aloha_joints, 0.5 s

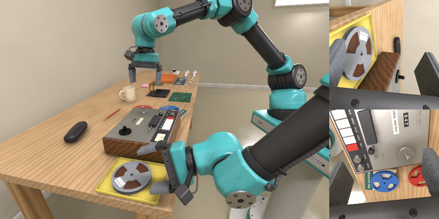R joints -17 47 66 -18 68 -44, 754 -119 262, 7 7 -100, 92 -39 4, 94. L joints 10 48 100 153 38 67, 770 193 105, 92 -25 -32, 22 -36 91, 94. Camera 778 513 413, -14 -90 -41, -99 16 -2
[0.183, 0.842, 1.753, 2.662, 0.672, 1.168, 1.00, -0.303, 0.820, 1.160, -0.311, 1.195, -0.762, 1.00]

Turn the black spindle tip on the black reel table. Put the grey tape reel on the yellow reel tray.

[0.193, 0.727, 1.847, 2.632, 0.656, 1.192, 1.00, -0.303, 0.819, 1.161, -0.311, 1.194, -0.762, 1.00]
